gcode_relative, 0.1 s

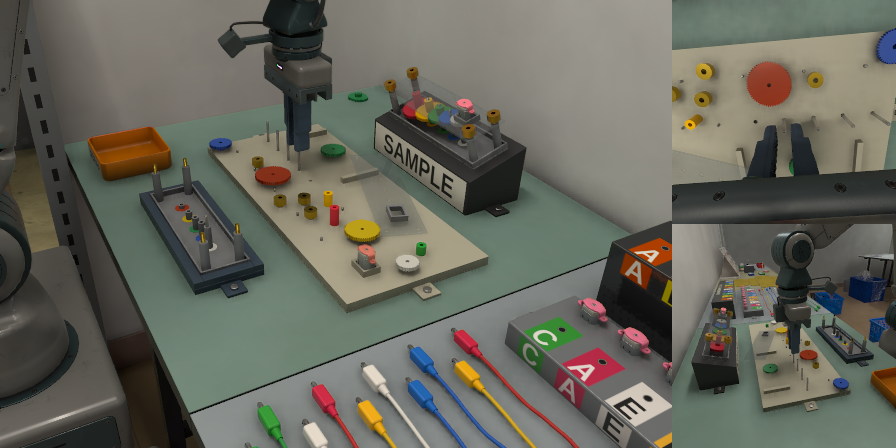R 482 78 881, 0 0 -100, -1 100 0, 13. Camera 112 -695 1275, 41 74 -53, 88 -48 1

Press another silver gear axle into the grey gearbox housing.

G91 G1 X0.1 Y0.1 Z-4.1
